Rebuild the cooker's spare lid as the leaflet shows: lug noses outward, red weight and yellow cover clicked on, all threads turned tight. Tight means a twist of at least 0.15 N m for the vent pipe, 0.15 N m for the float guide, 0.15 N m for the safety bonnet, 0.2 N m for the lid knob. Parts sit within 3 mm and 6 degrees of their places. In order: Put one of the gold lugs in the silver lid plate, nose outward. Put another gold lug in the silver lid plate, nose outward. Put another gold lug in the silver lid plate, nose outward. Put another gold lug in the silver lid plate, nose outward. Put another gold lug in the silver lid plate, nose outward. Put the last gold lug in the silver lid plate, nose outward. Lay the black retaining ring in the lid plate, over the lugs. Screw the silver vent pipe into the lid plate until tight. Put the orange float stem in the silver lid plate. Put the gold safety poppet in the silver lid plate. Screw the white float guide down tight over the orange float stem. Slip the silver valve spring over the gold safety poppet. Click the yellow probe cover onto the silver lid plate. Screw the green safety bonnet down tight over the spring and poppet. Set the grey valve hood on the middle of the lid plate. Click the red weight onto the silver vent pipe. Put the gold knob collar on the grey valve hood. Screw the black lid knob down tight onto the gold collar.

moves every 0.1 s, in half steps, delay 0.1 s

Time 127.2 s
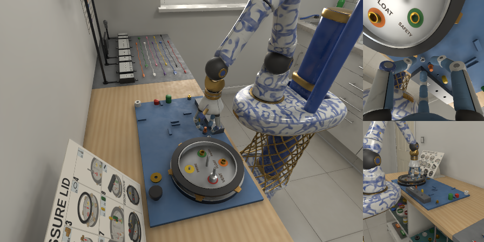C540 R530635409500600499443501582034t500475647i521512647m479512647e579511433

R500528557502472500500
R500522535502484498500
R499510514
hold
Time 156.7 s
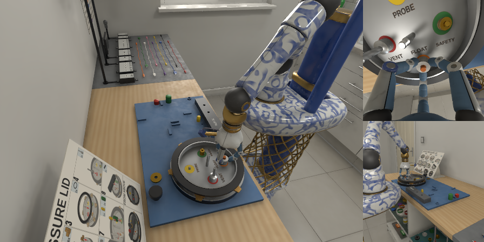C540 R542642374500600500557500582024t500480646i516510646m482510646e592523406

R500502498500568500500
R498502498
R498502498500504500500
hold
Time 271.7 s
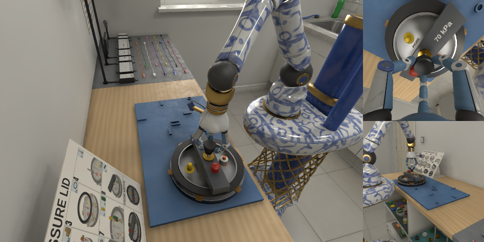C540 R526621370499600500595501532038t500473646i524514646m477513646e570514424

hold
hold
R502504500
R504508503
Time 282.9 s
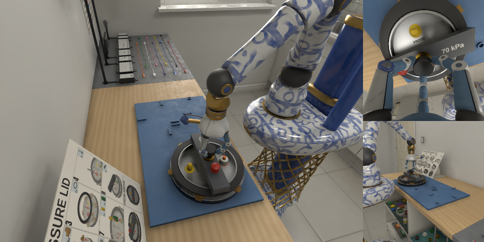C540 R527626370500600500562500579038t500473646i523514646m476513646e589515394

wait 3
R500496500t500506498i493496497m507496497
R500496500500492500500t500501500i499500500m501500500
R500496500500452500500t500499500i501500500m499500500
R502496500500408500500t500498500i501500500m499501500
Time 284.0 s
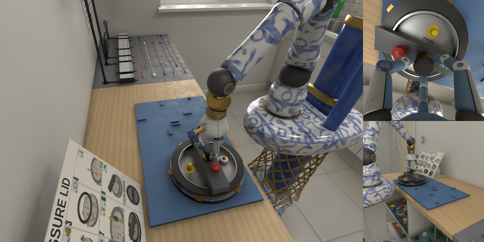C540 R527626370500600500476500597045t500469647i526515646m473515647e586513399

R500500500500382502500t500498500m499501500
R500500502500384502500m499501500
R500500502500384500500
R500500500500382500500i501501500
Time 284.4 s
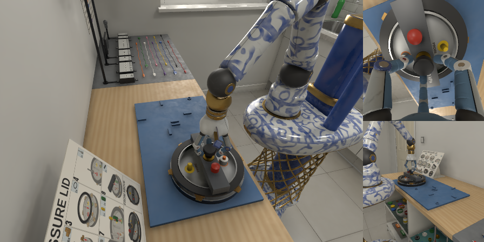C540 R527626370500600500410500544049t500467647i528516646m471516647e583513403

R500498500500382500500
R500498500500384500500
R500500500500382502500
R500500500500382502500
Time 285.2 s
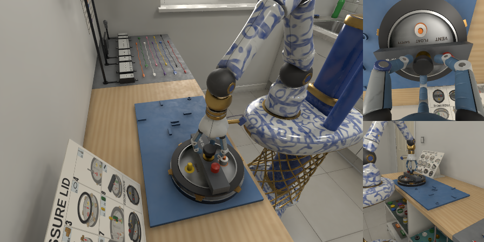C540 R527626370500600500474500403050t500467647i529517646m471516647e577513411

R500500500500382502500
R500500500500382500500
R500500500500382500500
R500500500500382502500
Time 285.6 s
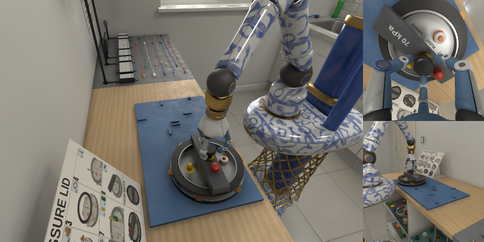C540 R527626370500600500558500419050t500467647i529517646m471516647e573513416

R502500502500384502500
R502500502502384500500
R500500500502382500500e485506516
R498498500500390500500
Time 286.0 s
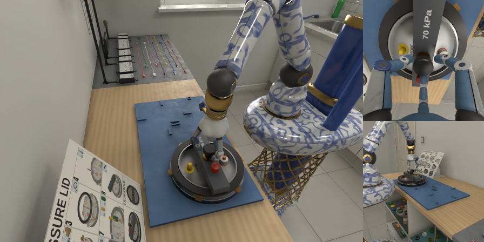C540 R527626370500600500600500493051t500467647i529517646m471516647e570514420

R500498500500432500500
R500500500500476500500
hold
hold
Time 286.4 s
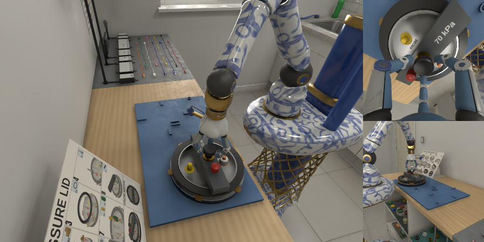C540 R527626370500600500594500535051t500467647i529517646m471516647e567515422

Rt500503500i498499500m503499500
Rt500505500i496498500m505498500
Rt500505500
Rt500505500i496498500m504497500
Rt500501500i496497500m504497500
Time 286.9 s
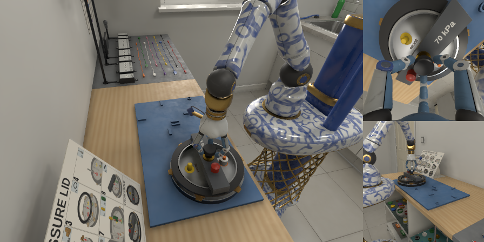C540 R527626370500600500594500534044t500470647i527516646m474515647e567515422

Rt500501500i500499500m501499500
Rt500506498i494496498m507496497
Rt500511496i489493495m512493494
R500500502500508500500t500514495i485491494m516491493
R500500502500548500500
R500498500500592500500t500512495i486492494
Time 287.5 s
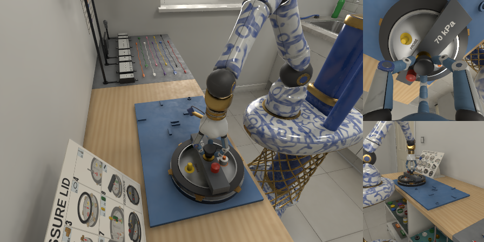C540 R527626370500600500595500532039t500473646i524514646m477514646e568515422

R502498500498614500500
R502498500498618500500m514491494
R500498500500618498500
R500498500500618498500
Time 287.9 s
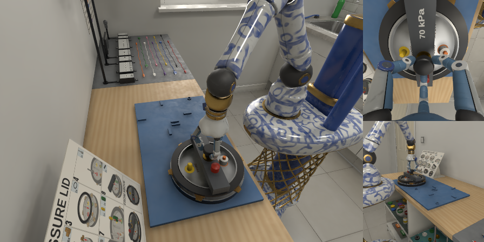C540 R527626370500600499590500457038t500473646i524513646m477514646e571514418

R502498500500618500500
R502498500500618500500
R500498500500618498500
R500498500500618498500
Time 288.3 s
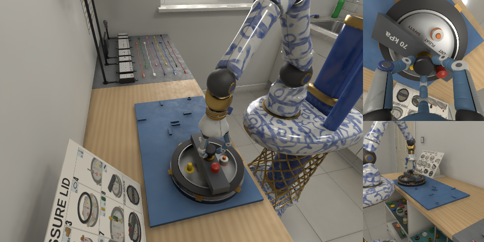C540 R527626370500600500524500403038t500473646i524514646m477514646e575513414

R500498500500618500500
R502498498500618500500
R500498498500618500500i485494494m514490494
R500498498498618500500
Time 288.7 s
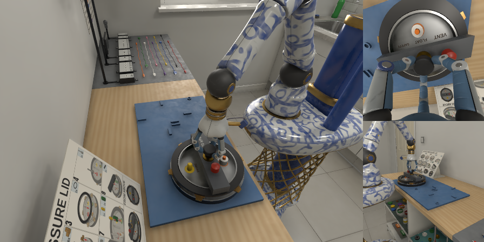C540 R527626370500600500441500420038t500473646i524514646m477514646e578513410

R500498500498616500500
R500498500500618498500
R500498498500618498500
R500498498500618500500
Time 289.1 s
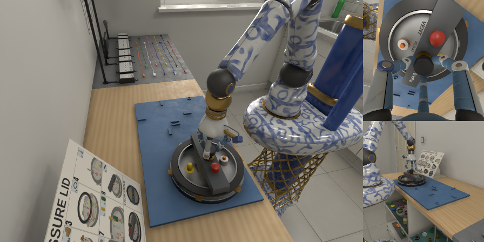C540 R527626370500600500400500495038t500473646i524514646m476513646e581513406

R500498500500616500500
R500498500498618500500t500512496i487492494m515491493
R500498500498618500500
R500498500500618500500e519504473
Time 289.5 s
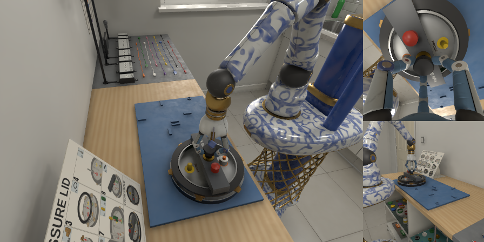C540 R527626370500600500432500574038t500473646i523514646m476513647e583513402

R500498500500618498500
R500500500500616498500
R500500500500616500500
R500498500500610500500
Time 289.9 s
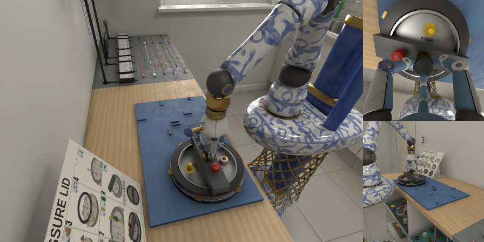C540 R527626370501600500514500599038t500473646i524514646m477514646e587514397

R500498500500570500500
hold
hold
R500498500500500500500
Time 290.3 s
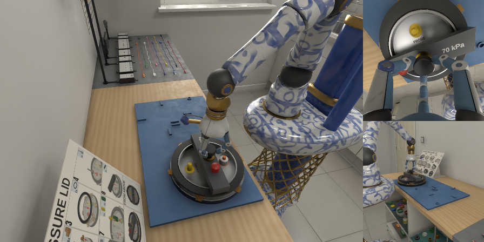C540 R527626370500600500562500579038t500473646i524514646m477514646e589515394

hold
Rt500509497i489495496m510493496
Rt500503499i496498499m504497499
R500496500500492500500t500499500i501500500m499500500
R500498500500450500500t500499500i501501500m499501500
R500498500500406500500t500498500i501501500m499501500
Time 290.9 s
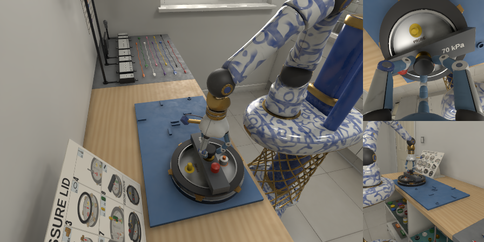C540 R527626370500600500560500580041t500472647i525515646m476514647e589515394

R500500500500386502500t500498500i502500500m499501500
R500500500500384502500t500496500i503501500m497502500
R500500502500384500500t500497500
R500500502500382500500i501501500
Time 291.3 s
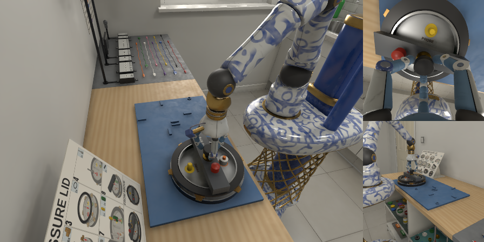C540 R527626370500600500498500600045t500470647i527515646m474515647e586514398

R500500500500382502500m498501500
R500498500500382502500
R500498500500384500500
R500500500500382500500t500499500
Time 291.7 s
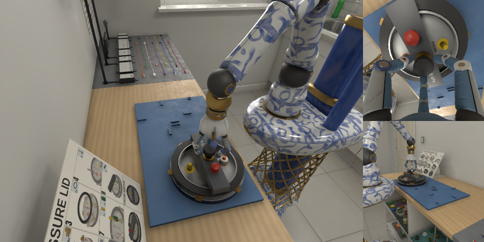C540 R527626370500600500415500553050t500467647i528516646m471517647e583513403

R500500500500382500500
R500500500500384500500i501500500
R500500500500384500500
R500500500500382500500
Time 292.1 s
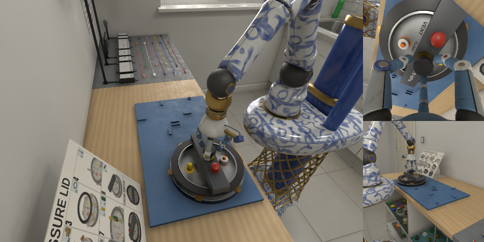C540 R527626370500600500402500479051t500466647i528516646m471517647e580512407

R500500500500382502500
R500500500500384502500
R502500500500384500500
R500500502500382500500
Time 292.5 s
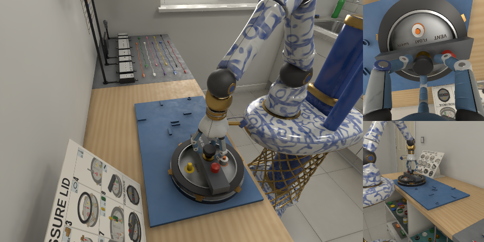C540 R527626370500600500454500411051t500466647i529516647m471517647e577513411

R500500502500382500500
R500500500502382502500
R500498500500382502500
R500498500500384500500
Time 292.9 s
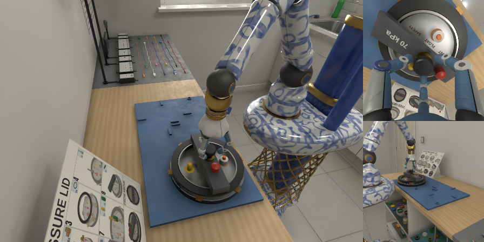C540 R527626370500600500549500413051t500466647i529516647m471517647e573513415

R500500500500384500500
R500502500500382500500
R500500502500382502500
R500498500500390502500e489504516
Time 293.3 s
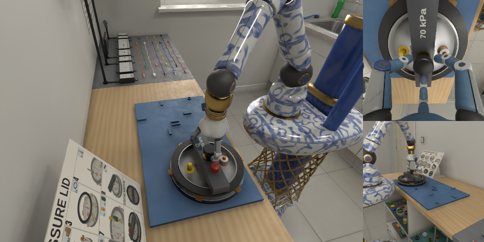C540 R527626370501600500598499482051t500466647i529516647m471517647e569515420

R502500500500432500500
R500500500500476500500
hold
hold
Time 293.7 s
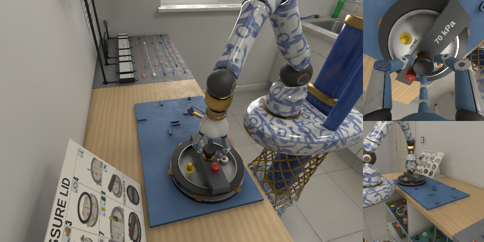C540 R527626370500600500594500534051t500466647i529516647m471517647e567515423

Rt500503500i498499500m503498500
R500500500500500500500t500505500i496498500m505497500
Rt500505500i496498500
Rt500505500i496498500m505497500
Rt500505500i496498500m505497500
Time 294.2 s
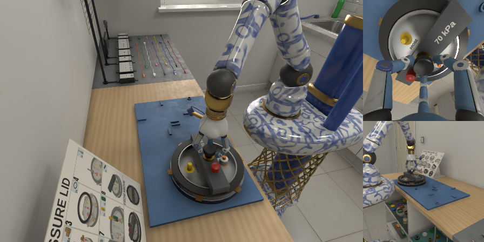C540 R527626370500600500594500534043t500471647i526515646m475515647e567515423

Rt500501500i499499500m501499500
Rt500508497i491495497m510494496
Rt500515493i482490491m519489490
R500500500500508500500t500521491i475486487m526485486
R500498500500546500500
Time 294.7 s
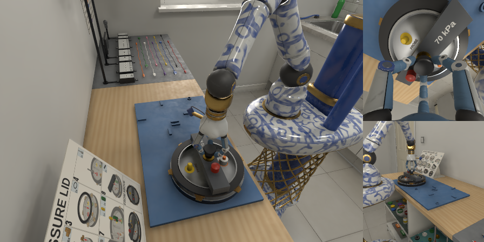C540 R527626370500600500594500534038t500473646i524514646m477514647e567515422

R502498500500586500500t500517493i480489490m521487489
R502498500500606500500t500514494i482490492m518489491
R500498500500610500500t500516493i480489490m520487489
R500498500500610498500t500519492i477488489m523486488
